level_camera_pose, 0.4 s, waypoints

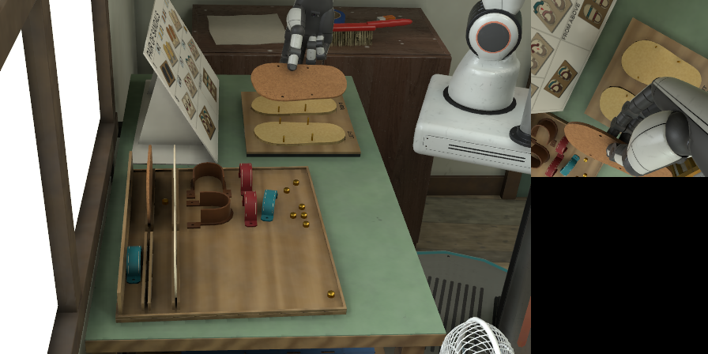R 90 741 1616, -14 43 -89, -8 89 44, 1, tips 22 55 176, 34 77 178, 9 77 178, -14 60 80, -31 60 72. Base. Camera 923, 2 54 84, 100 -4 0
R523685654486543411492589544001t500500500i500500500m500500500r500500500l500500500 B500500500

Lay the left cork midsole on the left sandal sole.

R526706660482541410498591542000t501509497i499496498m500496498l501500500
